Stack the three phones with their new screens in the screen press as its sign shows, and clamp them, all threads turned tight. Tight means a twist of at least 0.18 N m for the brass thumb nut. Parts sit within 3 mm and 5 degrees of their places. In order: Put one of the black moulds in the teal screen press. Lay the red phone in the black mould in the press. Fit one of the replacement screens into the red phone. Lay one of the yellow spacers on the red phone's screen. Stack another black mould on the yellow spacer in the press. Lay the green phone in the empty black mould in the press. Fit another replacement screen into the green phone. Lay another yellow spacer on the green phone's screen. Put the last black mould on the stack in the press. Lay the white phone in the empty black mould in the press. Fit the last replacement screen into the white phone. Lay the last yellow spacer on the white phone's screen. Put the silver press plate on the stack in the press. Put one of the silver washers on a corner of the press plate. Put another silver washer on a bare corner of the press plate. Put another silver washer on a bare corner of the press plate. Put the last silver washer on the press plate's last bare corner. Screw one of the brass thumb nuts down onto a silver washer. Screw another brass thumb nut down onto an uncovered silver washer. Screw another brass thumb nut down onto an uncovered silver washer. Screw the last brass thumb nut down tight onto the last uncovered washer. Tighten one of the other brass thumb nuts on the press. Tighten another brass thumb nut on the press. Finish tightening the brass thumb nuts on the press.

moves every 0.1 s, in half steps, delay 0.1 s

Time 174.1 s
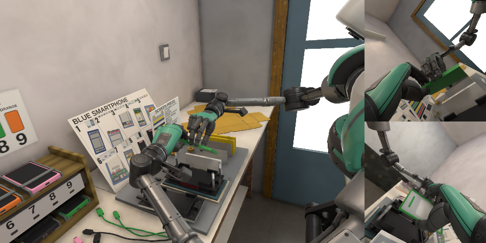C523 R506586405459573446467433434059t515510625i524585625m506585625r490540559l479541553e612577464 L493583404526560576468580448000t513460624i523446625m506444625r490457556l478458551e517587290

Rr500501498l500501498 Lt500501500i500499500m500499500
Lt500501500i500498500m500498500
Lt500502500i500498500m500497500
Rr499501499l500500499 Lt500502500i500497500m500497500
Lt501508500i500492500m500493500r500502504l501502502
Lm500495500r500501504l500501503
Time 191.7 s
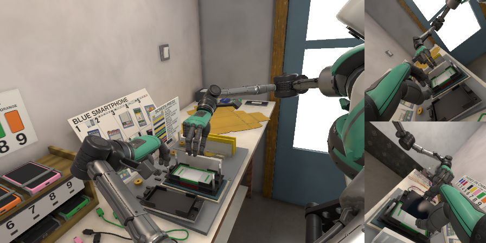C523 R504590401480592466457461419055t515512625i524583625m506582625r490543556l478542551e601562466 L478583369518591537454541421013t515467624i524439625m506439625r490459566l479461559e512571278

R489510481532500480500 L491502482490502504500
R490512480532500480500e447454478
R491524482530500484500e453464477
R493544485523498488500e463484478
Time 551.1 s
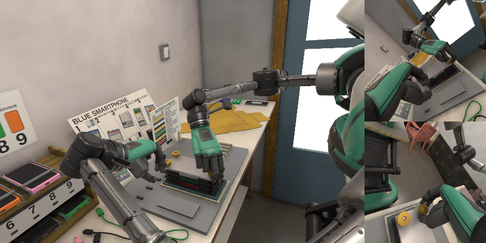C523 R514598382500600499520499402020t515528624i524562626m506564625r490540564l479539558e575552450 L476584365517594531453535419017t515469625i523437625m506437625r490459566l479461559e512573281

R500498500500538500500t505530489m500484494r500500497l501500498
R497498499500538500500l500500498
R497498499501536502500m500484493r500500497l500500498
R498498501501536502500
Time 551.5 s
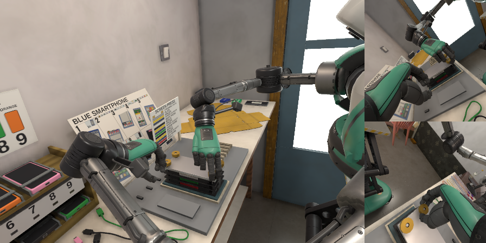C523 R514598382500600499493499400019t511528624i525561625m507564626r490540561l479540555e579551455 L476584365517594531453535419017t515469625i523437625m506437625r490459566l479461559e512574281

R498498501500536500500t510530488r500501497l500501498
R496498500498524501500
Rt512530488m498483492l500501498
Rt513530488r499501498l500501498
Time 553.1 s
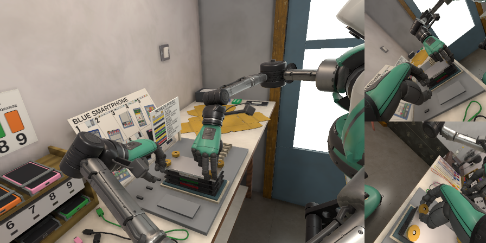C523 R514598382500600499460499409019t512528624i524561625m506564625r490543555l478542551e585547460 L476584365517594531453535419017t515469625i523437625m506437625r490459566l479461559e512574281

Rt499499500i500501500m500501500
Rt500499500i500502500m500501500
Rt501499499m500502499
R498500501t501498500i500502500m500503500
Rt502494500i500509500m500507500r500498504l500499503
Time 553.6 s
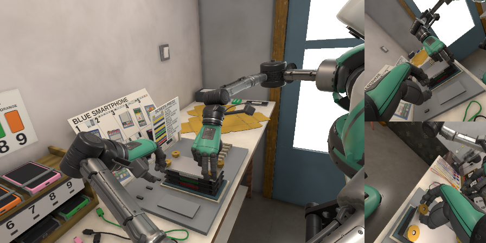C523 R514597382499600499459499409024t511526624i525564626m506566626r490543555l478542551e585547460 L476584365517594531453535419017t515469625i523437625m506437625r490459566l479461559e512574281

Rt502495500i499509499m500505500
Rt503497500r500498507l501498506
Ri499501500r500500504
Rr500500503l500500503
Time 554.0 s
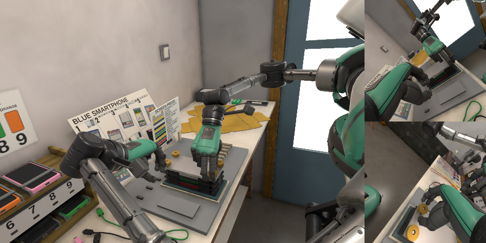C523 R514597382499600500459499409036t513521624i524573625m506572625r490541560l478540554e585547460 L476584365517594531453535419017t515469625i523437625m506437625r490459566l479461559e512574281

Rt501501500r500500502l500500502
R498488501500498500500r500500502l500500502
R493468504r500500502
R473462517500492500500r500500502
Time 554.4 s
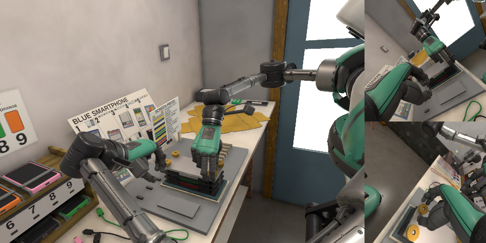C523 R514597382499600500459499409036t515522624i524572626m506572625r490541564l478539558e585547459 L476584365517594531453535419017t515469625i523437625m506437625r490459566l479461559e512574281

R439476535500484500500
R414492550500480500500r500499501e455508462
R402496555500478500500e444504447
R404496554501478502500e440502436
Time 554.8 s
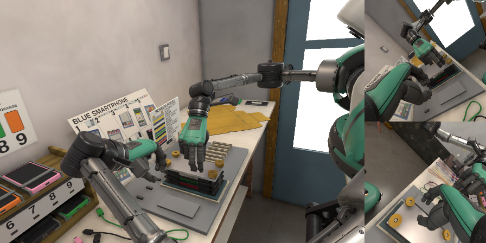C523 R503592388499600499468499405035t515522624i524572626m506572625r490541566l478539559e579547455 L476584365516594531453535419017t515469625i523437625m506437625r490459566l479461559e512574281

R411496550501478502500e437500424
R419500545501482502500e438496414
R438512536501486502500
R456524524501490502500
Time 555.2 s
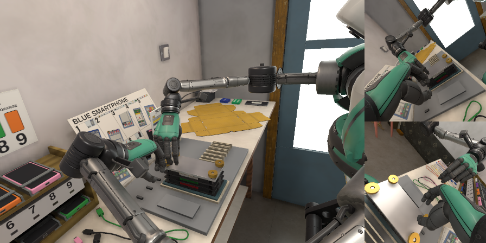C523 R484591398499600499483498402035t515522624i524572626m506572625r490540566l478539559e566547440 L476584365516594531453535419017t515469625i523437625m506437625r490459566l479461559e512573281

R478530514
R493528507
R499516503
hold
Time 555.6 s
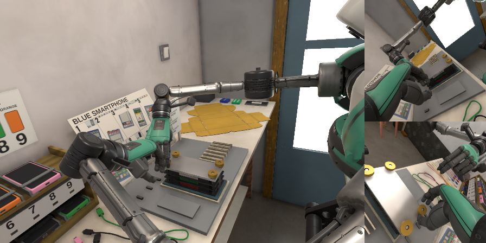C523 R478596401499600498487498401035t515522624i524572626m506572625r490540566l478539559e561548430 L476584365517594531453535419017t515469625i523437625m506437625r490459566l479461559e512573281

R500500500
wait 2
Rt500499501i500499500
Rt500504501i500494500m500495500
R500500500t500504500
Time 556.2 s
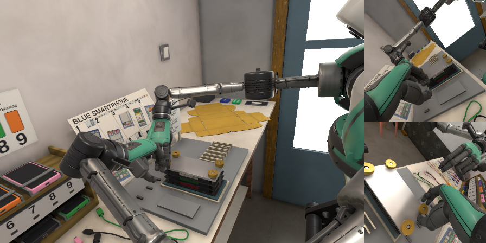C523 R478597402498600499487499401035t515522624i524572626m506572625r490540566l478539559e561549430 L476584365517594531453535419017t515469625i523437625m506437625r490459566l479461559e512573281

Rt500506500i500494500m500495500
Rt500506500i500494500m500495500
Ri500494500m500495500
Rt500500499i500499500m500495500
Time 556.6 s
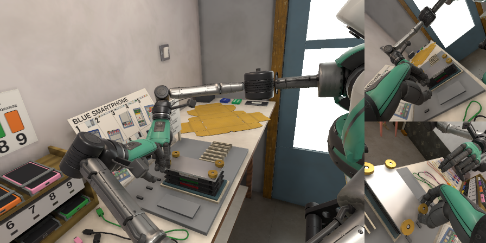C523 R478597402498600499487499401024t515526625i524565626m506566625r490540566l478539559e561549429 L476584365517594531453535419017t515469625i523437625m506437625r490459566l479461559e512573281

R500500500500504500500t500507498i499495499m500498499
R501500502500510500500t502520494i498490496m500493496r500500498l501500498
R501500502500520500500t503529490i498486495m500489494r500500497
R501500502500530500500i498486495l501500497
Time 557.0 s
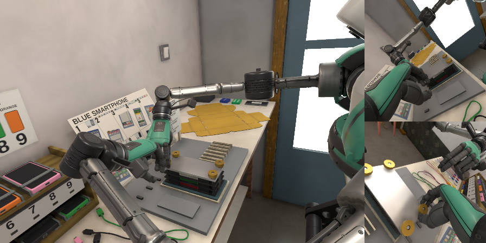C523 R478597401498600499484499401021t515527624i524564626m506564625r490540566l479539559e562549431 L476584365517594531453535419017t515469625i523437625m506437625r490459566l479461559e512573281

R500498500500536500500t504528490i498485495m500488495r500500497
R500498500500538500500t505529489m499487494r500500497l500500498e525494545
R500498500500536500500t507530488i497484494m499485494r500500497l500500498
R500498500500536500500r500500497l500500498
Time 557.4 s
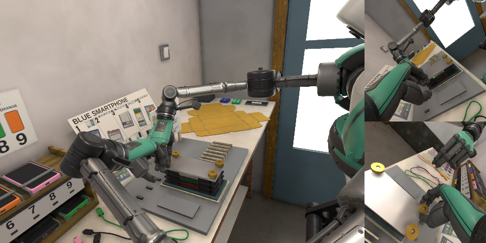C523 R479597402499600500462499408019t511529624i525562625m507564625r490540562l479540556e567549440 L476584365517594531453535419017t515469625i523437625m506437625r490459566l479461559e512573281

R498498501500538500500t510530488r500500497l500501498
R498498501498536501500
R498498501498524501500t513531488r500501498l500501498
hold
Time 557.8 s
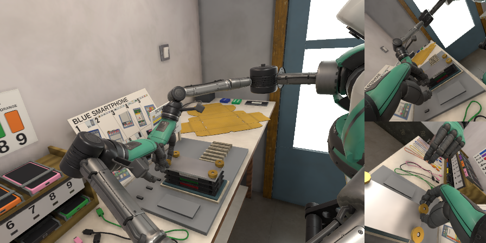C523 R479597402499600499440499420019t509529624i526561625m506565625r490540558l479540553e571548446 L476584365517594531453535419017t515469625i523437625m506437625r490459566l479461559e512574281

R500500500500494500500
Rt514531488m499484493r499501499l500501499
hold
Rt515531488i495485495r499501499
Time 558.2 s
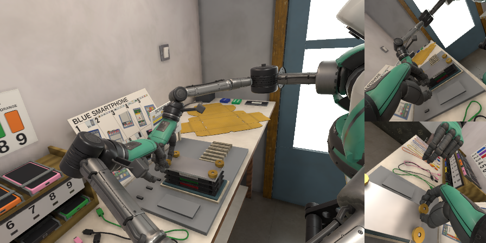C523 R479597402499600499440498420019t510529624i526561625m506565625r490541557l478541552e571548447 L476584365517594531453535419017t515469625i523437625m506437625r490459566l479461559e512574281

hold
R500498500502506499500
R497496499501514497500t515531487i496484494r500502499
R496496500501518497500
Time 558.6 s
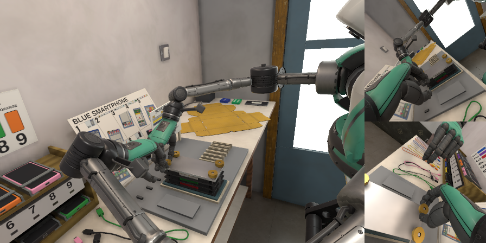C523 R479597402499600499439499421019t512529624i524563626m506565625r490542556l478542551e571548447 L476584365517594531453535419017t515469625i523437625m506437625r490459566l479461559e512574281

R497496499500512500500
R498496501
hold
hold
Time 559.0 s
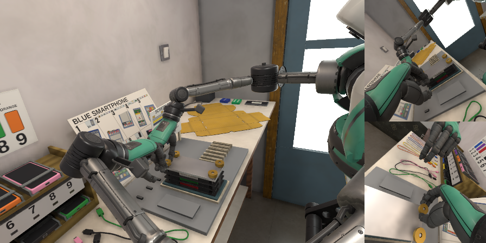C523 R479597402500600499434499425020t513529624i524563626m506564625r490543556l478542551e572547447 L476584365517594531453535419017t515469625i523437625m506437625r490459566l479461559e512574281

R500500500500500500500
hold
Rt514532486
hold
Rt510522493i498489496m499490496
Rt502505499i499497499m500497499
Rt500499500i500501500m500501500
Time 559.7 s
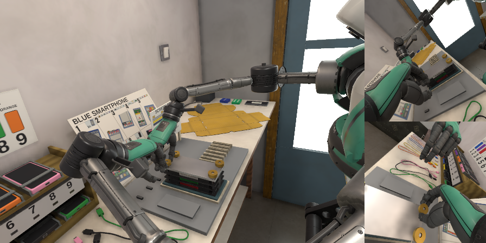C523 R479597402500600499435499424020t514529624i524563626m506564625r490543556l478542551e572548447 L476584365517594531453535419017t515469625i523437625m506437625r490459566l479461559e512574281

Rt500499500i500501500m500501500
Rt501499500i500502500m500502500
Rt501498500i500502500m500502500
Rt502494500i499507500m500506500r500499502l500499501
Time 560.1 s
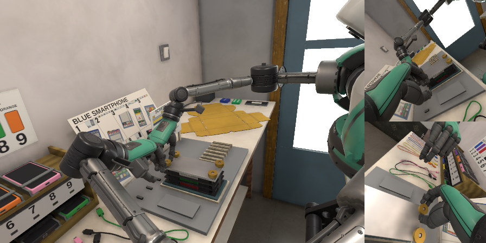C523 R478597402500600499434499425025t513526624i524566626m506566625r490543556l478542551e572548447 L476584365517594531453535419017t515469625i523437625m506437625r490459566l479461559e512574281

Rt502489500i499513499m500511500r500496503l500500503
Rt501489500i500513500m500512500r500499505l500499503
Rt501493500i500508500m500507500r500499503l501498506
Rm500503500r500501505
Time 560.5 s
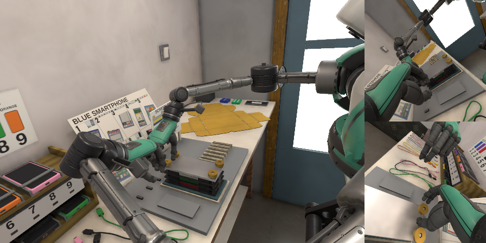C523 R478597402500600499434499425048t514515625i524579626m506578625r490541560l478541554e572547447 L476584365517594531453535419017t515469625i523437625m506437625r490459566l479461559e512574281

Rr500499505l500500503
Rr500499505l500500502
Rt500501500r500500502
Rr500500501
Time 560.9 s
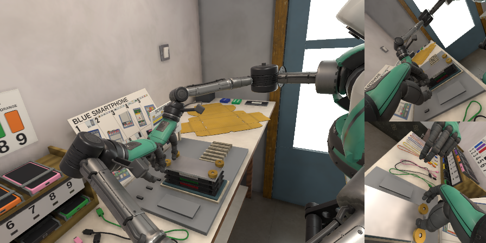C523 R478597402500600499434499425051t515514625i523580626m506579625r490540566l478539559e572547447 L476584365517594531453535419017t515469625i523437625m506437625r490459566l479461559e512574281

Rl501500501
R504490502
R510466508498500501500
R525446522496498505500
R554450547491494508500
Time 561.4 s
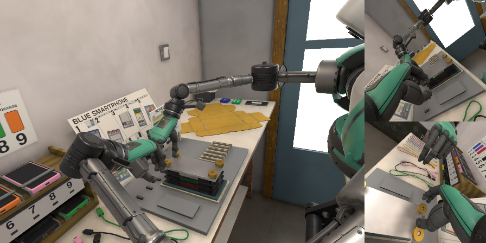C523 R480593403499600499434498425050t515514625i523580626m506579625r490540566l479539559e573547448 L476584365517594531453535419017t515469625i523437625m506437625r490459566l479461559e512574281

R578466567487490510500e586506576
R591478576485490509500e600516575
R594480576483488510500e606516566
R594482576483488510500
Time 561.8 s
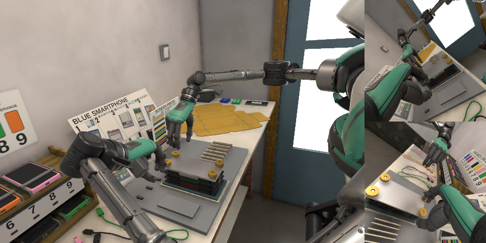C523 R495586415492599490439487422050t515514625i523580626m506579625r490540566l479539559e588547462 L476584365517594531453535419017t515469625i523437625m506437625r490459566l479461559e512573281

R592480577483488510500
R594480576485488509500
R591482573485488509500
R584484568486488508500e584502514
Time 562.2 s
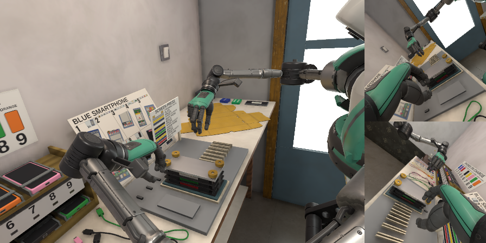C523 R514582430485596479448474419050t515514625i523580626m506579625r490540566l479539560e610551471 L476584365517594531453535419017t515469625i523437625m506437625r490459566l479461559e512574281

R568488557488490507500e564498508
R545492538490494504500e540496504
R524496520494496501500
hold
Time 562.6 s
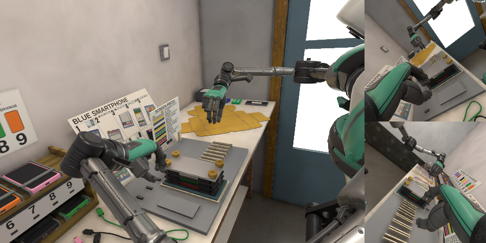C523 R526580440481594470453465419050t515514625i523580626m506579625r490540566l479539560e625551474 L476584365517594531453535419017t515469625i523437625m506437625r490459566l479461559e512574281

hold
R500500500
hold
hold
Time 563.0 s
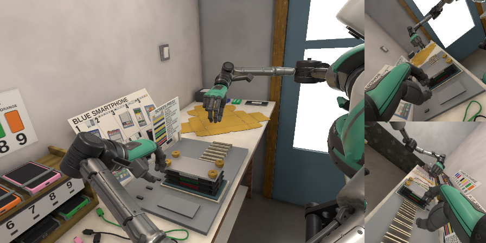C523 R526579441481593470454465418050t515514625i523580626m506579625r490540566l479539560e626551474 L476584365517594531453535419017t515469625i523437625m506437625r490459566l479461559e512574281

hold
hold
hold
hold
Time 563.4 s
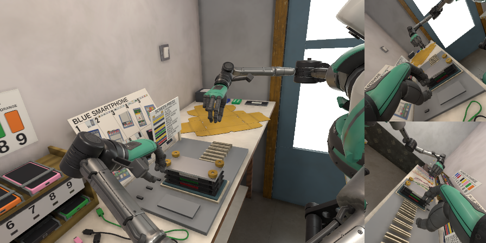C523 R526579441481594470454465419050t515514625i523580626m506579625r490540566l479539560e626551474 L476584365517594531453535419017t515469625i523437625m506437625r490459566l479461559e512574281

hold
hold
hold
hold
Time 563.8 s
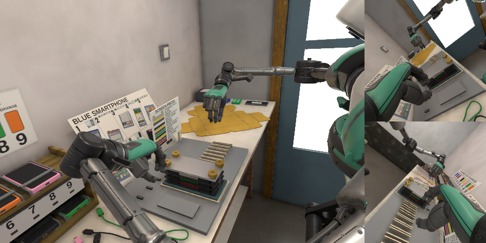C523 R526579441481594470454465419050t515514625i523580626m506579625r490540566l479539560e626551474 L476584365517594531453535419017t515469625i523437625m506437625r490459566l479461559e512574281

done
